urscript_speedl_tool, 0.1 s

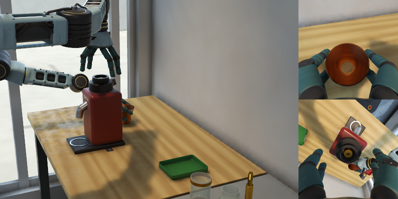R -165 369 1382, 0 100 1, -85 0 52, 112, tips 19 -65 131, 19 63 131, -19 64 131, -19 -63 131. L -90 594 1569, 81 57 11, 13 0 -99, 76, tips 19 44 131, 19 -48 131, -19 -35 131, -19 37 132. Base. Camera 642, 0 33 95, 100 -1 0

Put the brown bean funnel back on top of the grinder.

speedl(in_tool([0.018, -0.030, 0.000, -0.04, -0.29, -1.08]), a=5) # right
rq_move(0) # right
set_thumb([0.000, 0.000, 0.000]) # right
set_index([0.000, 0.000, 0.000]) # right
set_middle([0.000, 0.000, 0.000]) # right
set_ring([0.000, 0.000, 0.000]) # right
speedl(in_tool([0.000, 0.000, 0.000, 0.00, 0.00, 0.00]), a=5) # left
rq_move(79) # left
set_thumb([0.000, 0.000, 0.000]) # left
set_index([0.000, 0.000, 0.000]) # left
set_middle([0.000, -0.042, 0.000]) # left
set_ring([0.000, -0.029, 0.000]) # left
set_base([0.000, 0.000, 0.00])
